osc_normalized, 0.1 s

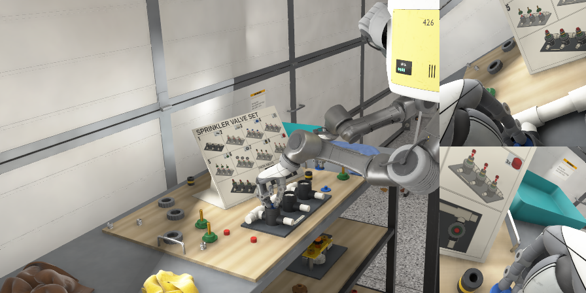R 137 -462 71, 0 0 -100, -13 -99 0, 2, tips 17 40 134, 26 59 136, 7 57 135, -11 45 61. L 489 -210 88, 0 0 -100, -72 69 0, 3, tips 17 -39 134, 25 -59 135, 6 -57 135, -11 -45 63. Base. Camera 1172 1059 741, -36 -88 -30, -91 40 -7

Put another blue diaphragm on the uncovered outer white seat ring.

[0.099, 0.046, 0.026, 0.000, -0.003, 0.027, 1.00, 0.000, 0.000, 0.000, 0.000, 0.000, 0.000, 0.000, 0.000, 0.000, 0.000, 0.000, 0.000, 0.000, 0.000, 0.000, 0.000, 0.000, 0.000, 1.00, 0.000, 0.000, 0.000, 0.000, 0.000, 0.000, 0.000, 0.000, 0.000, 0.000, 0.000, 0.000, 0.000, 0.000, 0.000]
